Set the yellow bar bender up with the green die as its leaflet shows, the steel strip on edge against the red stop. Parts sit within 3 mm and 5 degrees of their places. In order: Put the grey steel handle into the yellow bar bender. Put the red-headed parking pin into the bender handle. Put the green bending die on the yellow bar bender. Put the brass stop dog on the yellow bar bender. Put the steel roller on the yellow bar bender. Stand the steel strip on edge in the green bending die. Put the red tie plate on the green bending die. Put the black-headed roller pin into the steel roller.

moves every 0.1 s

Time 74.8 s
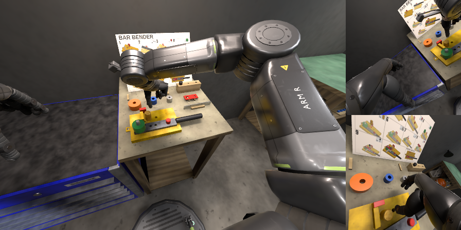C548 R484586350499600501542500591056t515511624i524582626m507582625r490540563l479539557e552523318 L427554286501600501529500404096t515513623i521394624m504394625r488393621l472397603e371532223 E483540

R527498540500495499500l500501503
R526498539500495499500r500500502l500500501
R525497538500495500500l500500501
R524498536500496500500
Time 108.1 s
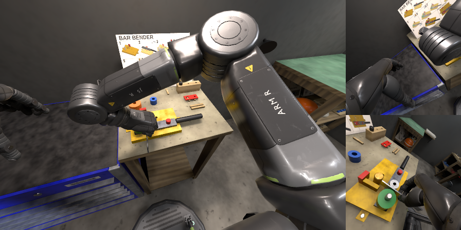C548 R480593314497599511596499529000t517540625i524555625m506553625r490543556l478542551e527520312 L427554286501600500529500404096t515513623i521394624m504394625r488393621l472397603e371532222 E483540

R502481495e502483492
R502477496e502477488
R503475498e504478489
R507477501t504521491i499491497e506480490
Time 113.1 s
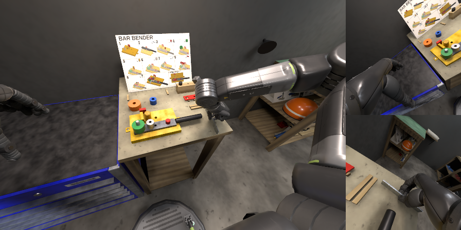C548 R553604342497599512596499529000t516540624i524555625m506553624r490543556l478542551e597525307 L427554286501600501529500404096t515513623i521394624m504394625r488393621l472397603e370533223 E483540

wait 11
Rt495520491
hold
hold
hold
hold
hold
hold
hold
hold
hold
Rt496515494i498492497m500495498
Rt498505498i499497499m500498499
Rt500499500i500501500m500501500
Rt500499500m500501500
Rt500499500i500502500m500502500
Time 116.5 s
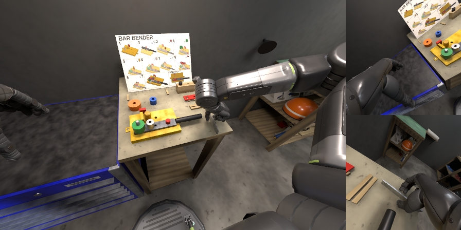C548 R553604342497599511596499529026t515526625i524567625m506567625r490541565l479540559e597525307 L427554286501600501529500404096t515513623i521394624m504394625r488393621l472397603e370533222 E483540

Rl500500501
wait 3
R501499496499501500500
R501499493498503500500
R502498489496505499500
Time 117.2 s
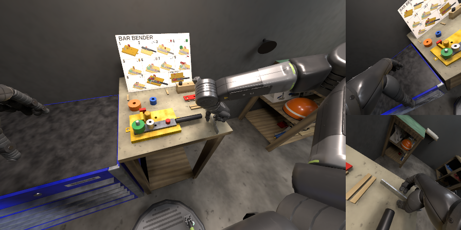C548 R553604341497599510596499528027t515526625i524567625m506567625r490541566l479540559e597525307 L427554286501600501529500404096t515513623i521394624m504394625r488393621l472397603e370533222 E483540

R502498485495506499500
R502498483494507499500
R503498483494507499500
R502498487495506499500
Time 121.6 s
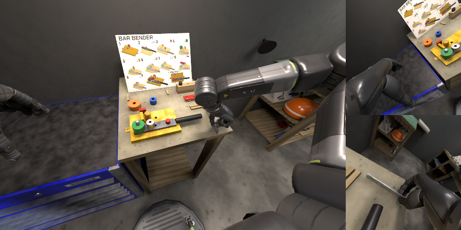C548 R554603332500600500599500515004t515537624i524557625m506555626r490541566l479540559e597525307 L427554286501600501529500404096t515513623i521394624m504394625r488393621l472397603e370533222 E483540

Rt500503500i500495500m500499500
Rt500499500i500495500
R500500499t500506498i499499499m500496498
Rt501514495i498496498m499492497r500500498l500500498
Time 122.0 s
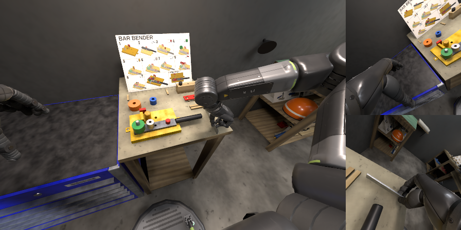C548 R554603332500600500599500515002t515537625i524553626m506553626r490541566l479540559e597525307 L427554286501600501529500404096t515513623i521394624m504394625r488393621l472397603e370533223 E483540

Rt502522491i498493496m499490495r500500497
Ri498492496l501500497
Ri498491496m499489494r500500497
Rr500500497l501501498
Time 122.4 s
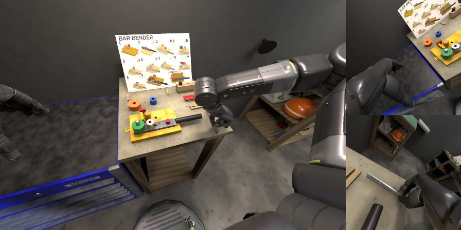C548 R554603332500600500599500515000t515540624i523554625m506553626r490540563l479540557e597525307 L427554286501600501529500404096t515513623i521394624m504394625r488393621l472397603e370533222 E483540

Rl500500498
Rr500500497l500500498
hold
Rr499501497l500501498
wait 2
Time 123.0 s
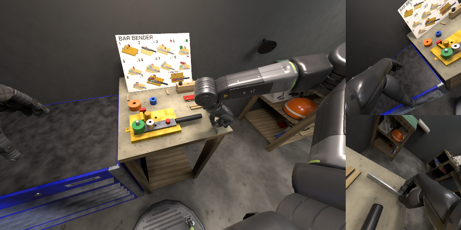C548 R554603332500600500599500515000t515540624i523554625m506553626r490541557l478541552e597525307 L427554286501600501529500404096t515513623i521394624m504394625r488393621l472397603e370533222 E483540

Rt502519493r500501499l500501498
hold
hold
Rr500501499
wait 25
Rt501519493i499492497
hold
hold
hold
hold
hold
hold
hold
hold
hold
hold
hold
hold
hold
hold
hold
hold
hold
hold
hold
hold
hold
R500486499
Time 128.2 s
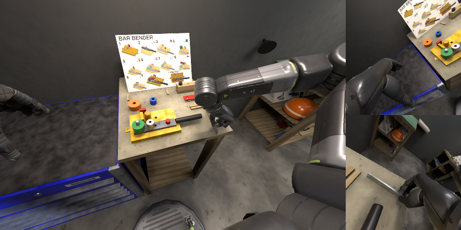C548 R554603332500600500599500515000t515540624i524554625m506553626r490543556l478542551e597525307 L427554286501600501529500404096t515513623i521394624m504394625r488393621l472397603e370533223 E483540

R498472497
R489462492501499500500e496481493
R479461484501498500500e487475495
R467471477502497500500
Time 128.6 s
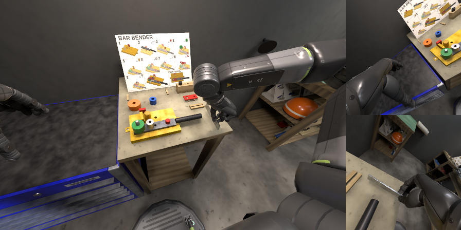C548 R551592330499600500599500516000t515540624i524554625m506553625r490543556l478542551e595518304 L426554286500600501529500404096t515513623i521394624m504394625r488393621l472397603e370533222 E483540

R459484472502496500500
R455493469501496500500t501519492i497491496m500489494
R454495468501497501500e453483509
R454496468502497501500e448476502
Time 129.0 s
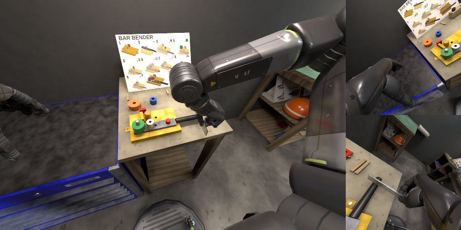C548 R532585317500600503598500521000t515539624i523554625m507553625r490543556l478542551e579511308 L427554286500600501529500404096t515513623i521394624m504394625r488393621l472397603e370533222 E483540

R455496468502496501500e445473495
R455495468501496501500e445479493
R455495468501497501500e447487493
R455496469501497501500e448492492
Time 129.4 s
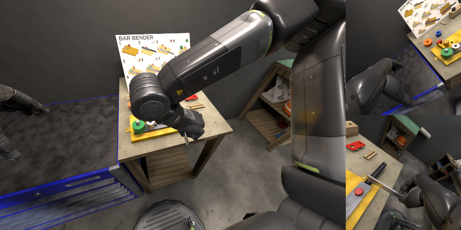C548 R513583304499600506596499526000t515539624i523554625m508552625r490543556l478542551e556502306 L427554286501600501529500404096t515513623i521394624m504394625r488393621l472397603e370533223 E483540

R455496469501496501500e449494490
R457496470501496502500e451496487
R459500471502497502500e453501488
R468509477501497501500e461515499
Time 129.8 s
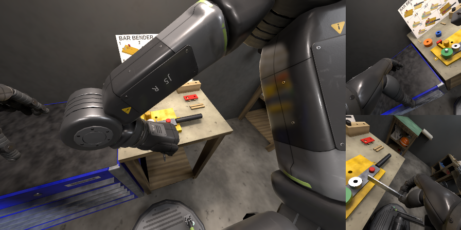C548 R496582293498600508595499531000t515539624i523554625m508552625r490543556l478542551e535500301 L427554286501600501529500404096t515513623i521394624m504394625r488393621l472397603e371533223 E483540

R478518484501498501500e470528511
R489521492e481531516
R497518497500499501500e490527515
R501511499e495517509
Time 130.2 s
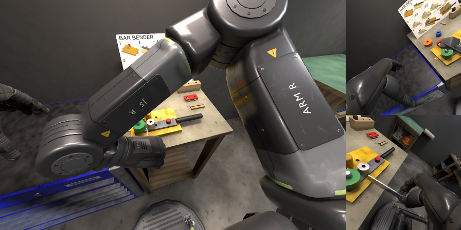C548 R488590287498600509594499533000t515539624i523553625m508552625r490543556l478542551e526511306 L427554286501600501529500404096t515513623i521394624m504394625r488393621l472397603e371532223 E483540

R501503499e498508504
Re499501500
hold
hold
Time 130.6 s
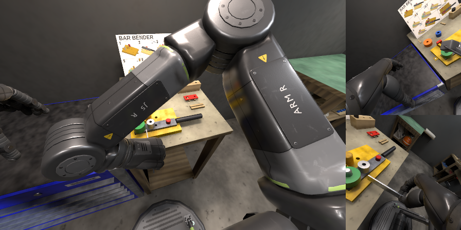C548 R488591287497600509594500534000t515539624i523553625m508552625r490543556l478542551e526513307 L427554286501600501529500404096t515513623i521394624m504394625r488393621l472397603e371532223 E483540

Rt502520492i499492497
R502499500
hold
hold
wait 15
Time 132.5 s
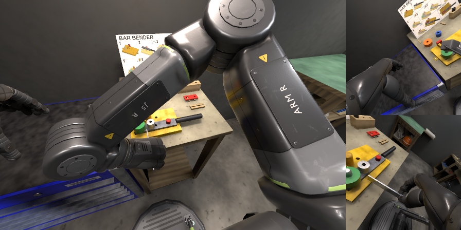C548 R488592287497600509594500534000t515539624i524554625m508552625r490543556l478542551e526513307 L427554286501600501529500404096t515513623i521394624m504394625r488393621l472397603e371533223 E483540

Rt503520492i499493497m497488494
hold
hold
Rt502520492i498492497m502491495
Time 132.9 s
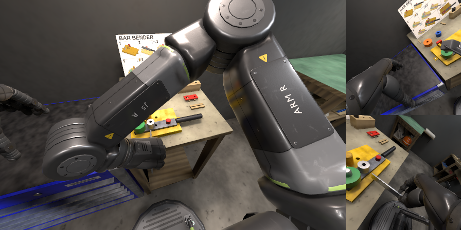C548 R488592287497600509594500534000t516539625i524555625m503551625r490543556l478542551e526513307 L427554286501600501529500404096t515513623i521394624m504394625r488393621l472397603e371533223 E483540

Rm502493496
hold
Rt500520492m499491495
hold
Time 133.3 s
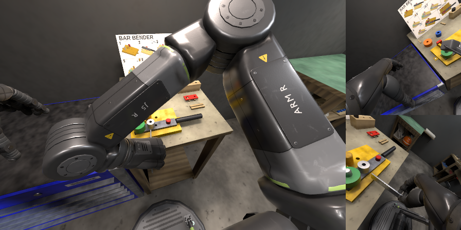C548 R488592287497600509594500534000t516539624i524555625m505551625r490543556l478542551e526513307 L427554286501600501529500404096t515513623i521394624m504394625r488393621l472397603e371533223 E483540

hold
hold
hold
hold
Rt499519492i497490496
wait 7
Rt498519492m500492496
hold
hold
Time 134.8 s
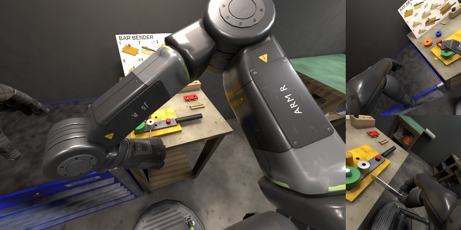C548 R488592287497600509594500534000t516540624i524555625m506552625r490543556l478542551e526513307 L427554286501600501529500404096t515513623i521394624m504394625r488393621l472397603e371533223 E483540

hold
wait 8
Rt497519492
hold
hold
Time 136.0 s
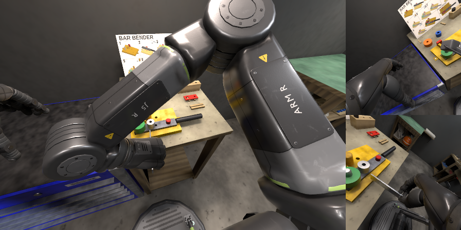C548 R488592287497600509594500534000t515540624i523555625m506552625r490543556l478542551e526513307 L427554286501600501529500404096t515513623i521394624m504394625r488393621l472397603e371533223 E483540

hold
hold
hold
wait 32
R501499499505498500500t497518492i498490496m500492496e494505500
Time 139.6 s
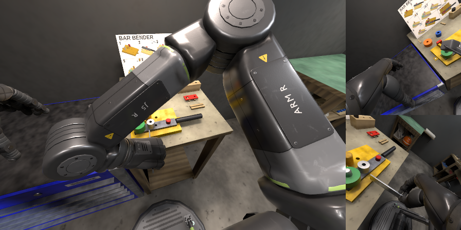C548 R488592287497600509594500534000t515540624i523555625m506552625r490543556l478542551e526513307 L427554286501600501529500404096t515513623i521394624m504394625r488393621l472397603e371533223 E483540

R499500500510497499500e488509500
R498502502511496500500e488511501
R498503505509497501500
R499503509505498501500e498509504
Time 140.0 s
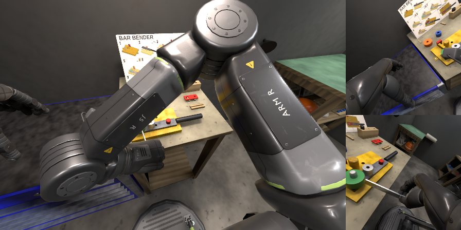C548 R487593289497598521592495538000t513539624i523553625m507553626r490543556l478542551e522517307 L427554286501600501529500404096t515513623i521394624m504394625r488393621l472397603e371532223 E483540

R499502511503499501500e503509507
R499500508e503508506
Rt505518493i499493497m498489494e500502501
hold
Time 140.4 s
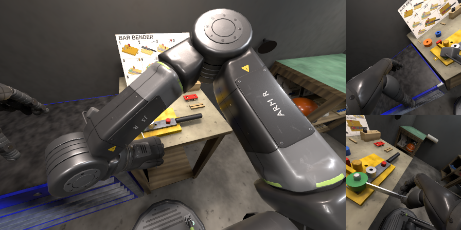C548 R486593292496597523592495538000t508540623i523552625m507553626r490543556l478542551e522520310 L427554286501600501529500404096t515513623i521394624m504394625r488393621l472397603e370532223 E483540

Rt509518494
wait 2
Rt510519493
hold
Rt511519493i498493497m498488494
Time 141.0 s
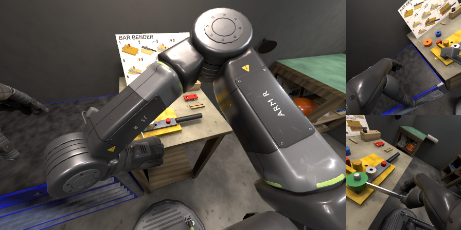C548 R486593292496597524592495538000t509540624i524552625m507553626r490543556l478542551e522520309 L427554286501600501529501404096t515513623i521394624m504394625r488393621l472397603e370532223 E483540

hold
hold
hold
Rt510520493m501489494
hold
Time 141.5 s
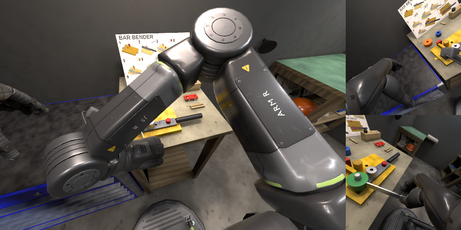C548 R486593292496597524592495539000t511539624i524552624m505553626r490543556l478542551e522519309 L427554286501600501529500404096t515513623i521394624m504394625r488393621l472397603e371532223 E483540

hold
Rt510520492m498488493
hold
hold
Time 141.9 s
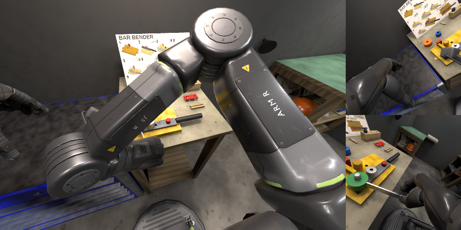C548 R486593292496597524592495539000t513539624i524552625m505553626r490543556l478542551e522519309 L427554286501600501529501404096t515513623i521394624m504394625r488393621l472397603e371532223 E483540

hold
hold
hold
hold
hold
hold
hold
hold
Rt510520492i498492497
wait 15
R501499499e500503502
R502498497500501500500e500507504
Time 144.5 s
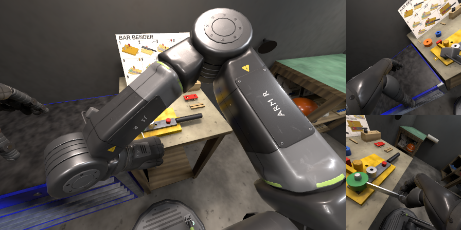C548 R486593292496597524592495539000t515539624i523552625m505553626r490543556l478542551e522520310 L427554286501600501529501404096t515513623i521394624m504394625r488393621l472397603e371532223 E483540

R502498496500504500500e499508504
R502497496500507500500t505520492i497490496m501491496e498508503
R502498497500507500500t502520492i497489495m501493497e498507502
R502499498500504500500
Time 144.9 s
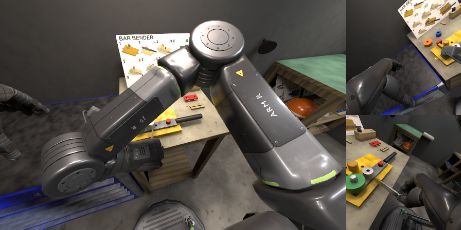C548 R487592290497597524595495532000t520539625i523554625m507550624r490543556l478542551e522524311 L427554286501600501529500404096t515513623i521394624m504394625r488393621l472397603e371533223 E483540

R501499499500502500500t500520492
hold
hold
Rt499520492
hold
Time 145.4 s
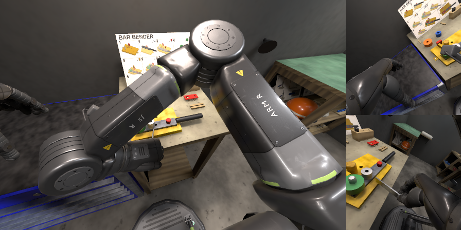C548 R487592290498597524595495530000t519539625i523554625m507550624r490543556l478542551e522523311 L427554286501600501529500404096t515513623i521394624m504394625r488393621l472397603e371532223 E483540

hold
Rt498520492
hold
hold
Rt497519492i499490496m499494497
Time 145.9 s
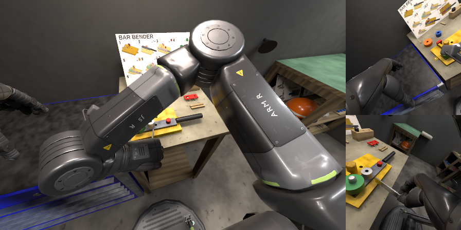C548 R487592290498597524595495530000t519539625i523554625m507550624r490543556l478542551e522523311 L427554286501600501529500404096t515513623i521394624m504394625r488393621l472397603e371532223 E483540

hold
hold
Rt496520492
hold
